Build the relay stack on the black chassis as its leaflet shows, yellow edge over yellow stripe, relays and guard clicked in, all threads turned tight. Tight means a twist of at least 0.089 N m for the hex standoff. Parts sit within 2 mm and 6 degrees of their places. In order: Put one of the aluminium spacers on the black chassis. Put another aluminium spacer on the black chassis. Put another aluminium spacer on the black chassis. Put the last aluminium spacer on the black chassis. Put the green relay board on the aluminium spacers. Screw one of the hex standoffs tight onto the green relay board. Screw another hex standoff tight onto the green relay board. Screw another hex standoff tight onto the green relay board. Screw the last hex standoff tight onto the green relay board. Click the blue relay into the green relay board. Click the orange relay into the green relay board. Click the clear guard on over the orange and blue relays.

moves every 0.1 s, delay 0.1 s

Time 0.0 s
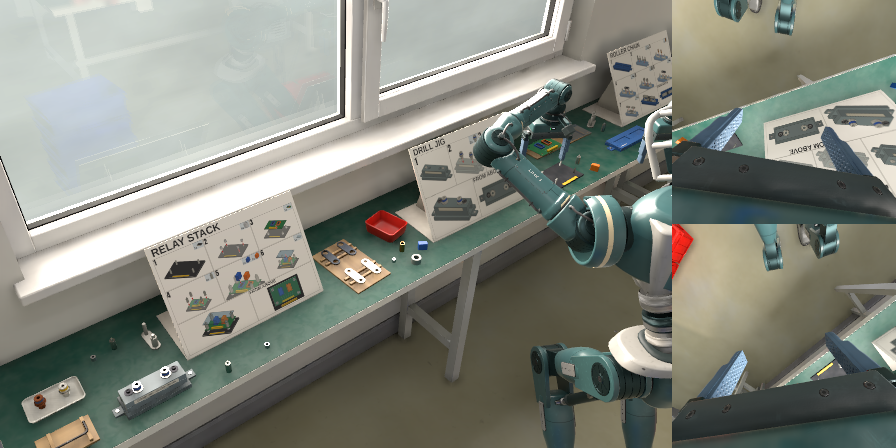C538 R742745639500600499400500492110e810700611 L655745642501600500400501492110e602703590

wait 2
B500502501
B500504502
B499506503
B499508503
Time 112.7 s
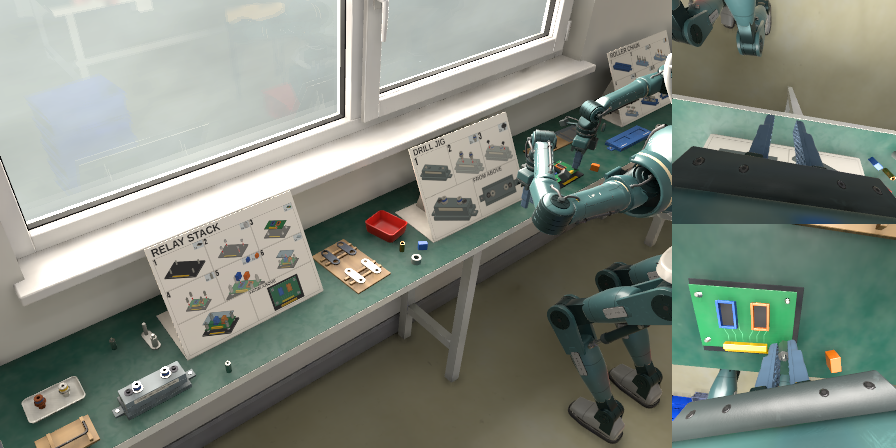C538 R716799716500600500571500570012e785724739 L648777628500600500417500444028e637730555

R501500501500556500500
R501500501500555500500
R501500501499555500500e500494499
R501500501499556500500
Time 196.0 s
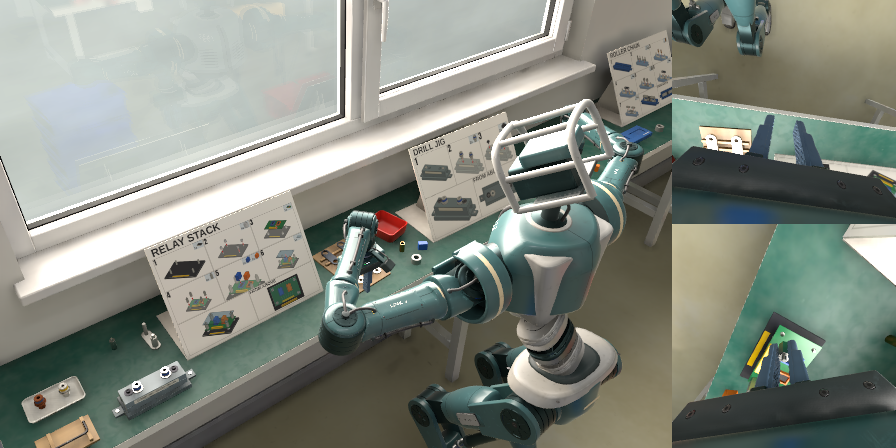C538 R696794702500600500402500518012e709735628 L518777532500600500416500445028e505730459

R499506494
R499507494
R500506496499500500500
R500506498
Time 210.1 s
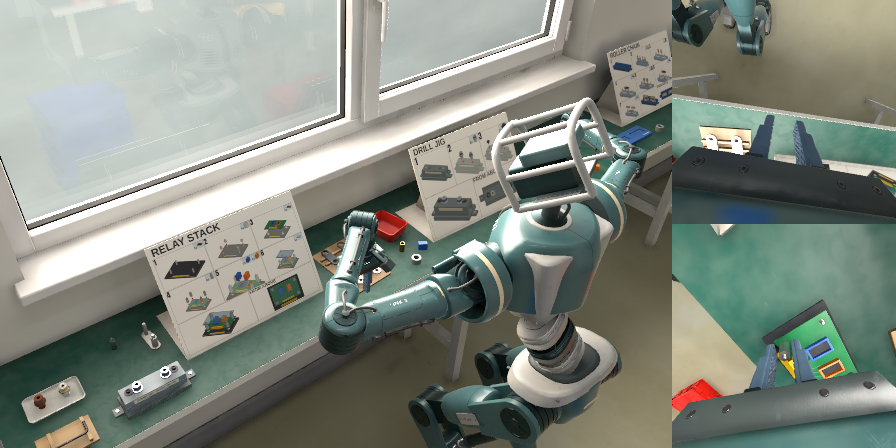C538 R696799699500600500452500588021e711737627 L518776532500600500416500445028e505730459

R500500500501445499500
R500500500501457500500
R500500500500479500500
hold
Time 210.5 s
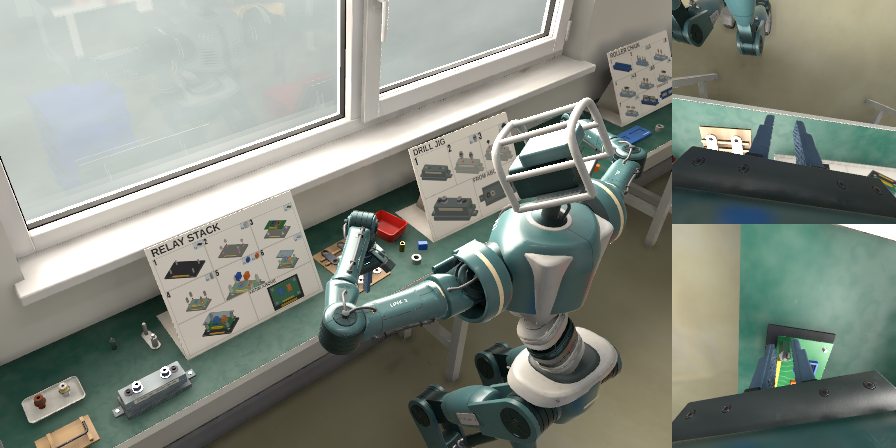C538 R696799699500600500411500546021e711737626 L518777532500600500416500445028e505730459

hold
R500500500500501500479
hold
R500500500500500500500
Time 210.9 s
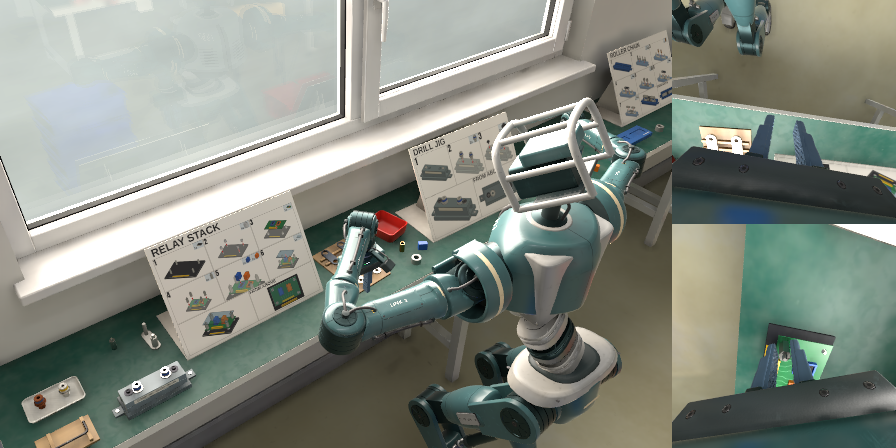C538 R696799699500600500412500547013e711737627 L518777532500600500416500445028e505730459

hold
hold
hold
R500500499500512500500
R500500499500533500500
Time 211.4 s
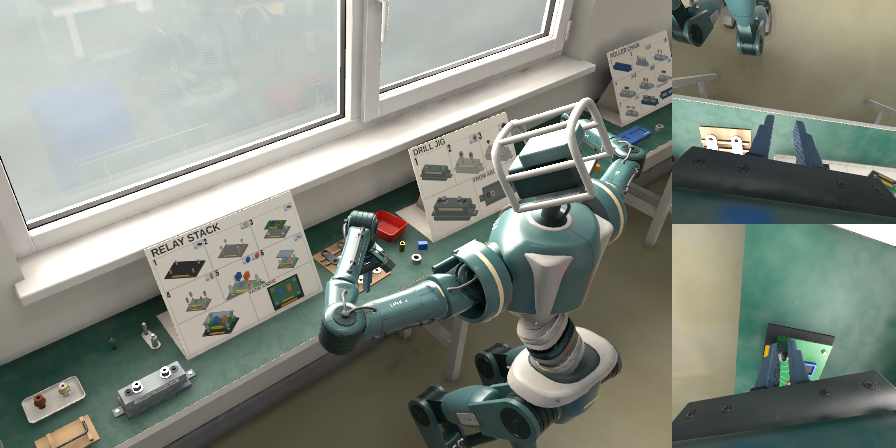C538 R696799699500600500415500552012e711737627 L518777532500600500416500445028e505730459

R500500499499549500500
R500500499499554500500
R500500499499555501500
R500500499500555501500
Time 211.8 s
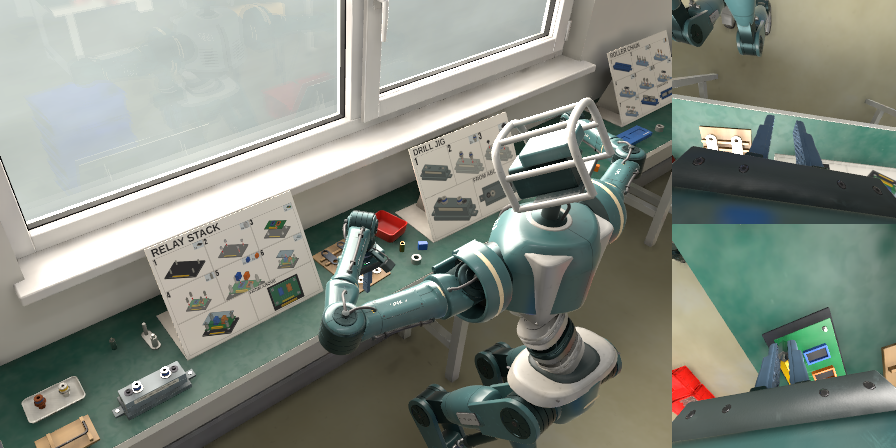C538 R696799699500600500473500596012e711738627 L518777532500600500416500445028e505730459

R500500500499555501500
R500500500499555501500e500497501
R500500500500555500500
R500500500500555500500
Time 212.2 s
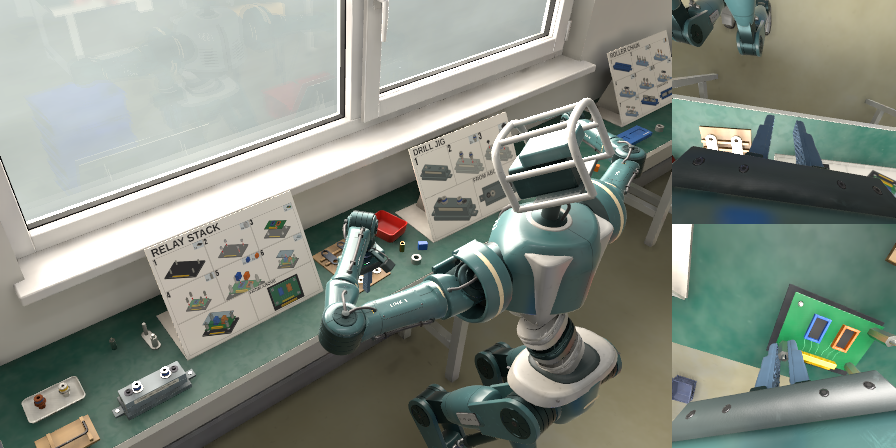C538 R696799699500600500551500586012e711737626 L518777532500600500416500445028e505730459

R500500500499555501500
R500500500499554501500
R500500500499554500500
R500500500499555500500
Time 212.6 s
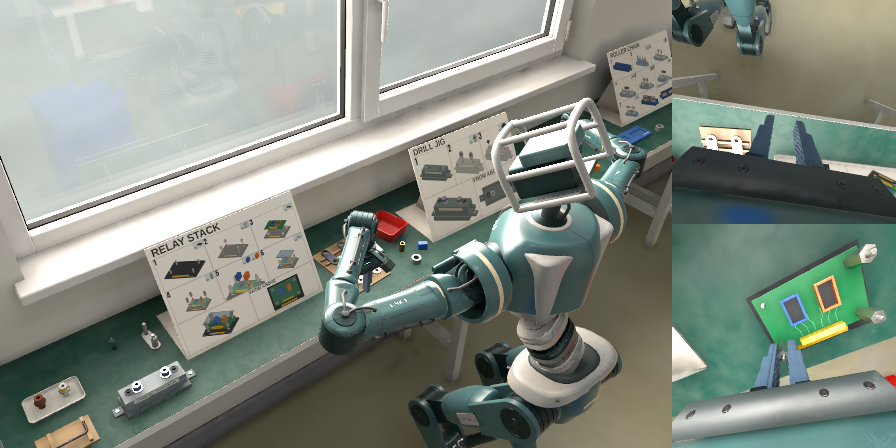C538 R696799699500600500597500523012e711737626 L518776532500600500416500445028e505730459

R500500500499555501500
R500500500499555501500
R501500500499555501500
R501500500499555501500e500497501
